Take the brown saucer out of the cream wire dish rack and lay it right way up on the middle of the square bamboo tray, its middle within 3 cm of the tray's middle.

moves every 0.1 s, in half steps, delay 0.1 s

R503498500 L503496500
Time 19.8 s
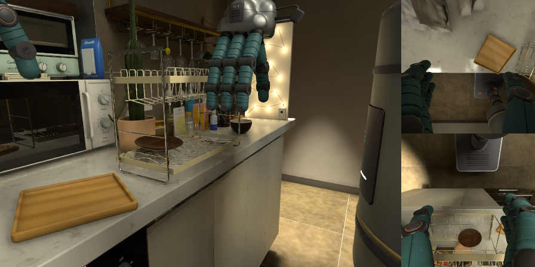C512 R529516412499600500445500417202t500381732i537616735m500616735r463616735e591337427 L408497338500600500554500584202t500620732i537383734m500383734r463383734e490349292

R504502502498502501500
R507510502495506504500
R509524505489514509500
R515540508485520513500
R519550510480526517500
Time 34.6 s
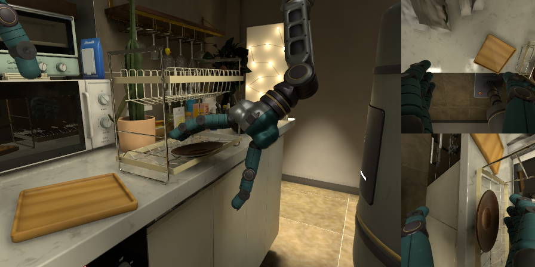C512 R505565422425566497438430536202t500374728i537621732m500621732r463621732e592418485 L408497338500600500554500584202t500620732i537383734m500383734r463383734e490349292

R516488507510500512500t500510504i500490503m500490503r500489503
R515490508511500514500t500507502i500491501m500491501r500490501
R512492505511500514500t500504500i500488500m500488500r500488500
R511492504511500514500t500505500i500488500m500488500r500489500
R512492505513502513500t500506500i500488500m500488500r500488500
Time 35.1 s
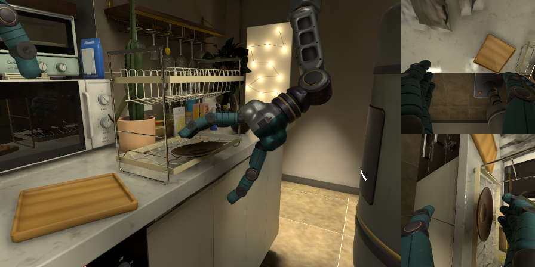C512 R508563424418557502446421528189t500386732i537603734m500603734r463603735e596425488 L408497339500600500554500584202t500620732i537383734m500383734r463383734e490349292

R512492505513502513500t500510500i500488500m500488500r500488500
R512490505511500514500t500510500i500488500m500488500r500488500
R512490505511500514500t500510499i500488500m500488500r500488500
R514490504511500514500t500510499i500487500m500487500r500488500
R513488503510500512500t500510500i500487500m500487500r500488500
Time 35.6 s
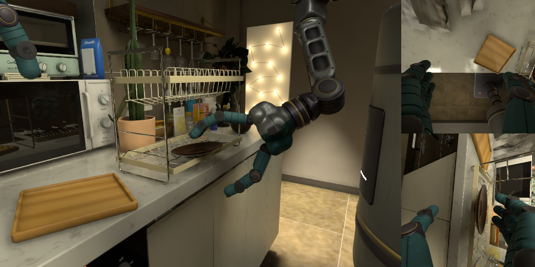C512 R511561426412548507454413519155t500400732i537584734m500584734r463584735e600434489 L408497339500600500554500584202t500620732i537383734m500383734r463383734e490349292

R514488504510502512500t500511500i500487500m500487500r500488500
R514488501510502512500t500512500i500487500m500487500r500488500
R514488501510500512500t500512500i500488500m500487500r500488500
R513488500509500511500t500512500i500488500m500488500r500488500
R511488501508500509500t500512500i500488500m500488500r500488500
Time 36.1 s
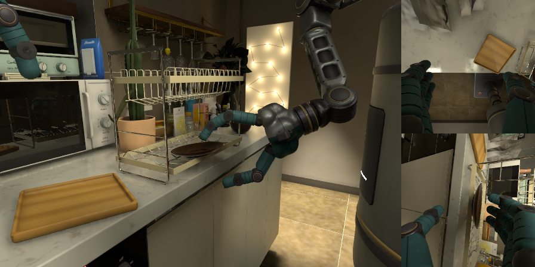C512 R514558426408539511463408511119t500416732i537564734m500564734r463565735e604442490 L408497339500600500554500584202t500620732i537383734m500383734r463383734e490349292

R511488501506500508500t500513500i500488500m500488500r500488500
R510488502506500508500t500513500i500488500m500488500r500488500
R510490500506500508500t500511500i500488500m500488500r500488500
R507490499505502506500t500512500i500488500m500488500r500488500
R506490501504502505500t500512500i500488500m500488500r500488500
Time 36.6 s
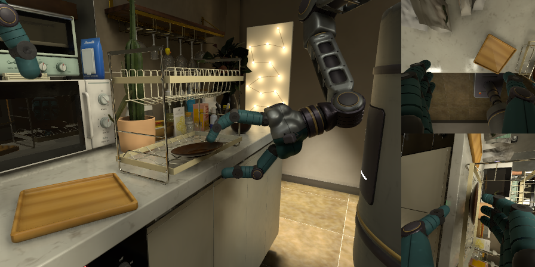C512 R516555427406533513468406507083t500434732i537546734m500545734r463547735e607446490 L408497339500600500554500584202t500620732i537383734m500383734r463383734e490349292

R503488500t500512500i500488500m500488500r500488500
R500488500t500512500i500495500m500495500r500495500
R498490501t500512500i500495500m500495500r500495500
R497490503t500512500r500496500
R494490502t500513500
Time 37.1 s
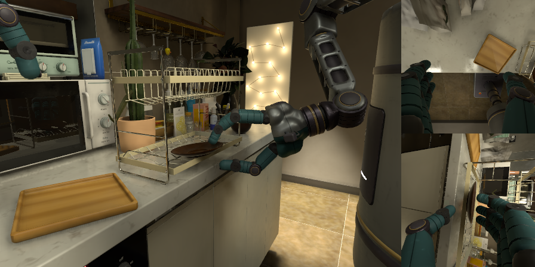C512 R515554427406532514469405506054t500452732i537534734m500534734r463535735e607445490 L408497339500600500554500584202t500620732i537383734m500383734r463383734e490349292

Rt500513500
Rt500503499i500498500m500498500r500498500
Rt500501500i500500501m500500501r500499500
Rt500502500i500500501m500500501
Rt500508498i500498499m500498499r500497499
Rt500503500i500495499m500495499r500496500
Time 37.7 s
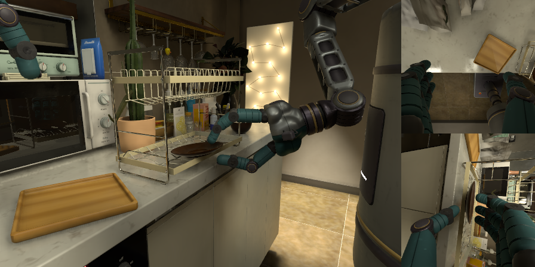C512 R515553428406532514469405506043t500462732i537533735m500533735r463532735e607444490 L408497339500600500554500584202t500620732i537383734m500383734r463383734e490349292

R500496497t500504500i500494499m500494499r500495500
Rt500506500i500496500m500496500
R501496494t500510500i500496500m500496500r500495500
Rt500504500i500496500m500496500r500495500
R502498496t500504500i500496500m500496500r500495500
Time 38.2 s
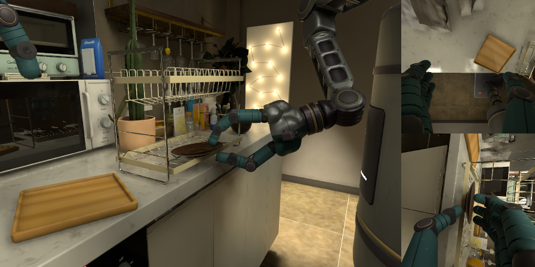C512 R514553427406532513469405506026t500471731i537526734m500526734r463526734e606445490 L408497339500600500554500584202t500620732i537383734m500383734r463383734e490349292

Rt500504500i500496500m500496500r500495500
Ri500496500m500496500r500495500
Rt500504500i500496500m500496500r500495500
Rt500504500i500496500m500496500r500495500
Ri500496500m500496500r500495500
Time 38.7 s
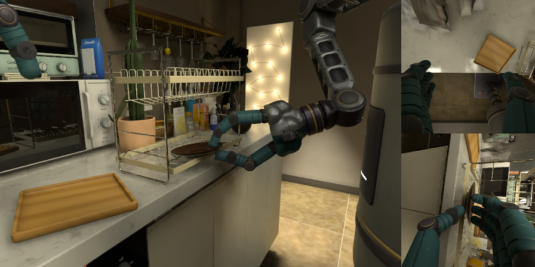C512 R514553427406532514469405506015t500476731i537520734m500520734r463518734e606445490 L408497339500600500554500584202t500620732i537383734m500383734r463383734e490349292

Rt500504500i500496500m500496500r500495500
Ri500501500m500496500r500495500
Rt500504500m500496500r500495500
Rt500499501m500496501r500499500
Rm500496500r500500499
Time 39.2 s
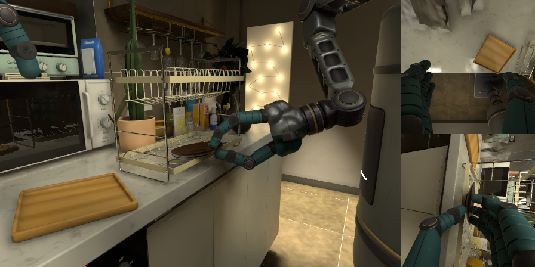C512 R515553427406532514469405506005t500480732i537520735m500514734r463513735e606445490 L408497339500600500554500584202t500620732i537383734m500383734r463383734e490349292

Rt500498500m500495500
Rt500506497i500497499m500498498r500495498
Rt500514494i500493497m500496497r500491497
Rt500519492i500490497m500493496r500488496
hold
